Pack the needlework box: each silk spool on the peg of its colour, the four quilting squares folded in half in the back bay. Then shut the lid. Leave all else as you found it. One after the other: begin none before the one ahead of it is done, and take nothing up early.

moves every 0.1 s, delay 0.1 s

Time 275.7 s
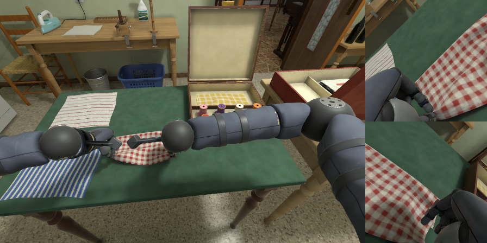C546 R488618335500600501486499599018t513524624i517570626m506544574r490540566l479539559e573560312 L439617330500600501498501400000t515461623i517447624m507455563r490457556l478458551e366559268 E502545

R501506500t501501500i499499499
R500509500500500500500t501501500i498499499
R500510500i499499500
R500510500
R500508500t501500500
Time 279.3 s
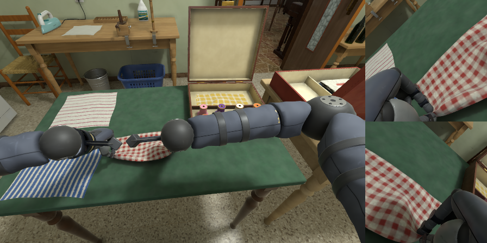C546 R488617335500600502486498599000t509542624i518549625m506544563r490541557l478541551e573559312 L439617330500600501498501400000t515461623i517447624m507455563r490457556l478458551e366559268 E502545

hold
R500499500r500502499 L500499500
R500495501501500500500 L500495501
R500488502 L500488501501500500500
R501478503502500501500 L499478502503500500500
R501469505503500501500e503486500 L499470504504500500500
R501464506504500500500e502484500 L499464505504500500500e499495498
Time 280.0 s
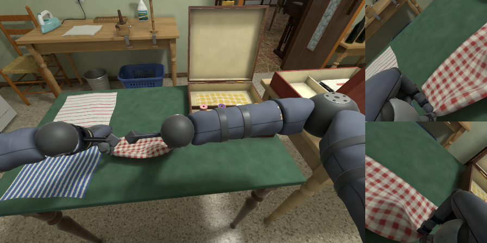C546 R488610336499600504486496599000t509542624i518549625m506545563r490543556l478542551e574555312 L439610331500600504498504400000t515461623i517447624m507455563r490457556l478458551e366557267 E502545

R501461507504500500500 L498461505504500500500e498486498
R501460508504500501500 L498460506504500500500
R501460509505500501500 L499459508505500500500
R501459511506500501500 L500460510506500500500
R500458513506500501500 L500459513507500500500
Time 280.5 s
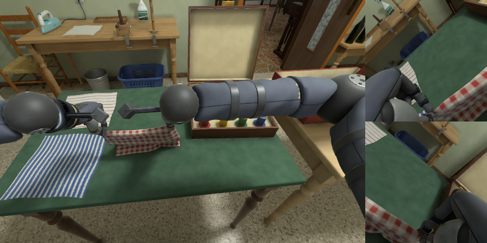C546 R489588341498599513486487598000t509542624i518549625m506545563r490543556l478542551e575543312 L438588335500599513498513401000t515461623i517447624m507455563r490457556l478458551e366551267 E502545

R500459514507501501500 L500459514507500500500
R501460513507500501500 L501459514506500500500
R504460513506500501500 L503461514506500500500
R507462514506501500500 L506462515506501500500
R509464515506501500500 L509464516506501500500e509488516
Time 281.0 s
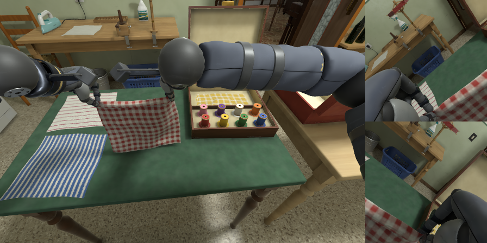C546 R490566349497597524487475596000t509542624i518549625m506545563r490543556l478542551e576532309 L439566343500597525498525403000t515461623i517447624m507455563r490457556l478458551e369546273 E502545

R510466515505500501500 L510466516505500499500e509487516
R511468515505501501500 L510468516505500499500e511487516
R511471513504501501500 L510471514504501500500
R507478510503500501500 L507478510503501500500
R504486506502500500500 L504486507503500500500
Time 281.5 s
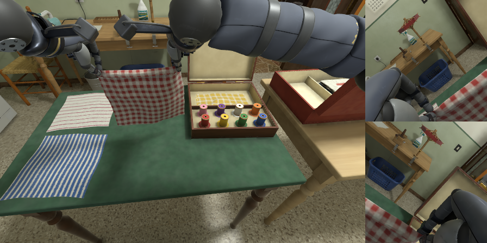C546 R495548357496594533489467594000t509541625i518549625m506545563r490543556l478542551e579526307 L444548352501595533497533406000t515461623i517447624m507455563r490457556l478458551e374540281 E502545

R502494503 L502494503
hold
R500500500
L500500500
hold
